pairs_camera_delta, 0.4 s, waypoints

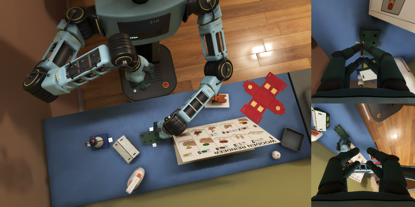R -38 -88 781, 24 25 94, 32 -93 16, 15, tips 18 -15 131, 19 16 131, -19 16 131, -19 -15 131. L 16 132 1036, -28 23 93, 21 96 -17, 1, tips 18 7 132, 19 -9 131, -19 -5 131, -19 8 131. Base. Camera 1869, 0 -18 -98

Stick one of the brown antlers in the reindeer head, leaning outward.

R: position x=+0 y=+0 z=+0 rotation rx=+0.0 ry=-0.1 rz=+0.0 thumb thumb_x=+0 thumb_y=+0 thumb_z=+0 index index_x=+0 index_y=+0 index_z=+0 middle middle_x=+0 middle_y=-1 middle_z=-1 ring ring_x=+0 ring_y=+0 ring_z=+0 | L: position x=+55 y=-43 z=-21 rotation rx=+2.3 ry=-1.2 rz=-14.9 grip=-1 thumb thumb_x=+0 thumb_y=-6 thumb_z=-3 index index_x=+1 index_y=+9 index_z=-4 middle middle_x=+0 middle_y=+7 middle_z=-4 ring ring_x=+0 ring_y=-7 ring_z=-3
